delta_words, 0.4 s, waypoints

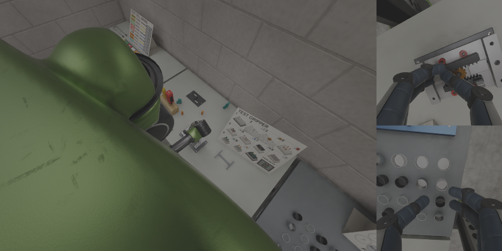R 619 747 -433, 0 100 0, -63 0 -78, 30, tips 0 -24 146, 12 23 146, -12 23 146. L 36 836 300, -10 98 -19, -23 16 96, 0, tips 0 9 145, 12 1 143, -12 -11 147. Base. Camera 930, 0 90 43, 100 0 0

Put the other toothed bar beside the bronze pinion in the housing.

R right 0 open 1t500500500i500501500m500501500 L right 1 down 4 away 1 tipnear 1 cw 1 tipleft 1t500489495i500504498m500517493 B500500500
